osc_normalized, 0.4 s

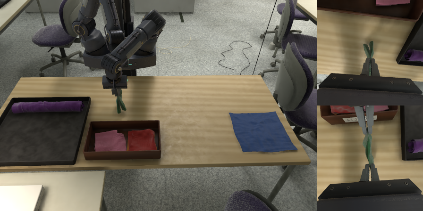R 429 26 145, 29 1 -96, 3 -100 0, 5. L 541 28 144, -30 -1 -96, 2 -100 0, 4. Base. Camera 1500 194 927, -74 3 -67, 3 100 1

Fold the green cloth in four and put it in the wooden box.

[0.078, -0.130, 0.136, -0.011, -0.001, 0.373, 0.87, 0.052, 0.031, 0.137, 0.003, -0.001, 0.372, 0.89, 0.000, 0.000, 0.000]
